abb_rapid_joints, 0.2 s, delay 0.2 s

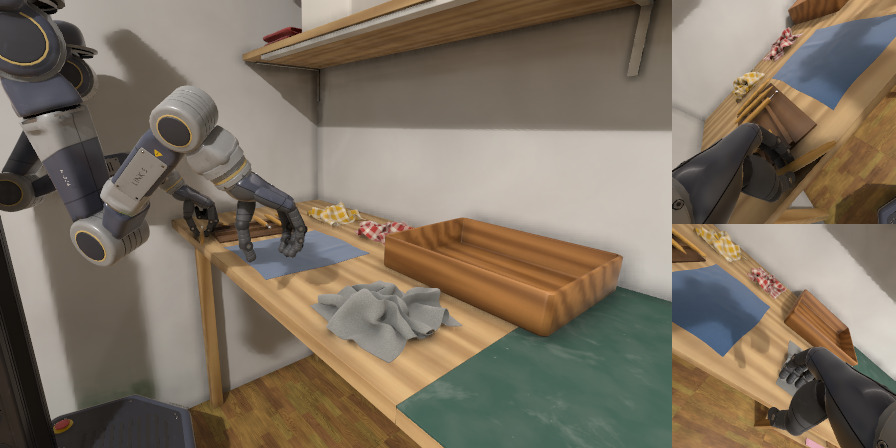R joints -14 17 60 119 16 -105 -49, 384 -340 869, 0 0 -100, 99 14 0, 44, tips 15 18 124, 21 76 125, 4 76 125, -12 77 122, -28 79 109. L joints -1 -25 -10 125 -7 -63 4, 336 146 775, 0 0 -100, -100 9 0, 8, tips 15 -34 124, 24 -57 125, 6 -58 125, -10 -40 63, -21 -39 57. Torso joints 554. Base. Camera 226 -893 1070, 44 86 -27, 89 -46 1
T_ROB_R: MoveAbsJ [-13.7,16.9,60.4,119.1,16.1,-105.4,-49.2], vmax, fine, tool0;
T_ROB_R: g_MoveTo 43.7;
T_ROB_R: Set_thumb [15.0,17.5,124.4];
T_ROB_R: Set_index [21.0,76.2,125.1];
T_ROB_R: Set_middle [4.1,76.3,125.4];
T_ROB_R: Set_ring [-12.4,76.7,121.8];
T_ROB_R: Set_little [-27.5,78.9,109.3];
T_ROB_L: MoveAbsJ [-1.3,-25.4,-9.6,125.0,-7.2,-62.6,4.5], vmax, fine, tool0;
T_ROB_L: g_MoveTo 7.8;
T_ROB_L: Set_thumb [14.7,-34.5,123.6];
T_ROB_L: Set_index [24.2,-56.7,125.3];
T_ROB_L: Set_middle [5.9,-57.8,124.7];
T_ROB_L: Set_ring [-10.0,-40.0,63.3];
T_ROB_L: Set_little [-20.9,-38.9,57.1];
Set_torso [553.7];
Set_base [0.0,0.0,0.0];

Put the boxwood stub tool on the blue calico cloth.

T_ROB_R: g_MoveTo 43.6;
T_ROB_R: Set_thumb [15.1,17.6,124.4];
T_ROB_R: Set_index [20.9,76.3,125.0];
T_ROB_R: Set_middle [4.0,76.6,125.4];
T_ROB_R: Set_ring [-12.5,76.5,121.7];
T_ROB_L: MoveAbsJ [-1.3,-25.3,-9.7,125.3,-7.2,-63.1,4.5], vmax, fine, tool0;
T_ROB_L: g_MoveTo 0.0;
T_ROB_L: Set_thumb [17.0,-47.0,119.8];
T_ROB_L: Set_index [22.8,-49.9,122.9];
T_ROB_L: Set_middle [5.4,-51.8,122.6];
T_ROB_L: Set_ring [-9.9,-40.1,59.5];
T_ROB_L: Set_little [-20.7,-39.5,53.6];
